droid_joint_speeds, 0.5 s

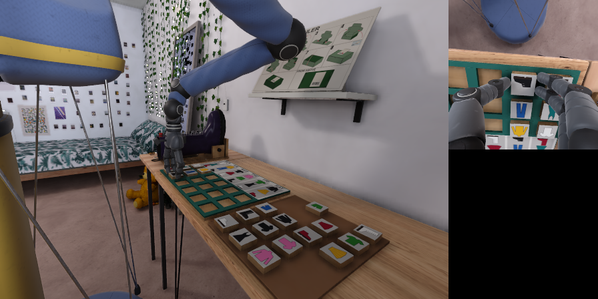R joints 73 12 -120 120 -68 -31 115, 399 30 778, 0 1 -100, 16 99 1, 50, tips 0 -36 176, 15 36 178, -15 36 178. Torso joints 851. Camera -17 -719 1083, 66 71 -23, 74 -68 4

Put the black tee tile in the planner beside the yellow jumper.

[0.10, 0.18, 0.01, 0.21, -0.05, 0.01, 0.28, 0.66, 0.000, -0.002, 0.000, 0.000, 0.000, 0.000, 0.000, 0.000, 0.000, 0.001]
